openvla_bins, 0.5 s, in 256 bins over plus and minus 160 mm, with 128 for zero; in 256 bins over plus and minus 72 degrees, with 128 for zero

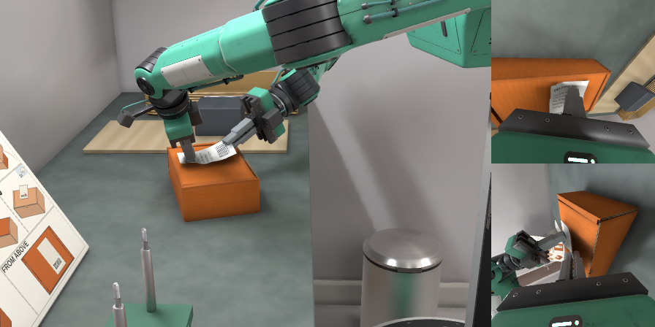R -31 -44 1278, -72 61 -35, 38 75 54, 4. L -114 -23 1255, 18 67 72, -21 -69 69, 0. Base. Camera 518, -3 -93 -36

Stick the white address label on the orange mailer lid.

124 114 157 128 128 128 24 128 128 128 128 128 128 0 128 128 128
